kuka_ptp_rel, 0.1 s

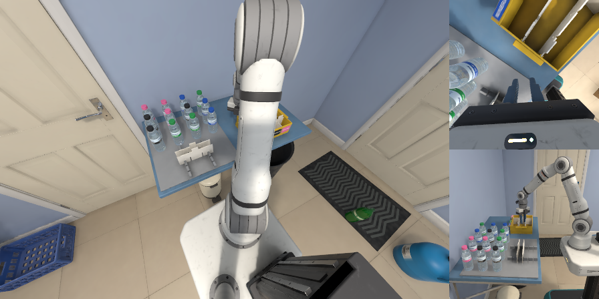R joints 32 19 113 0 47 20, 458 -245 158, 1 0 -100, -79 -61 -1, 24. Torso joints 529. Base. Camera -13 113 692, 52 -30 -80, -50 -86 0

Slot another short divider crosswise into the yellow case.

PTP_REL {A1 -2.63, A2 -1.10, A3 1.86, A4 0.25, A5 -0.63, A6 6.36}
